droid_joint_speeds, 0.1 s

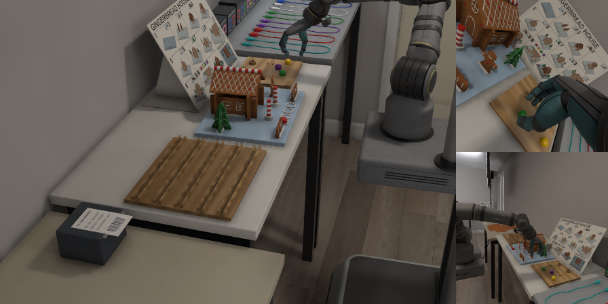R joints -72 -51 -94 102 -35 46 -28, 430 -261 947, 0 1 -100, 99 16 0, 32, tips 12 17 104, 18 61 105, 3 62 105. Torso joints 487. Base. Camera 104 1679 1734, 24 -83 -51, -96 -26 -2

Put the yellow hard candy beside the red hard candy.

[-0.53, -0.36, -0.46, -0.88, -0.14, 0.12, -0.13, 0.60, 0.000, 0.000, 0.000, 0.000, 0.000, 0.000, 0.000, 0.000, 0.000, 0.000, 0.000, 0.000, 0.00]
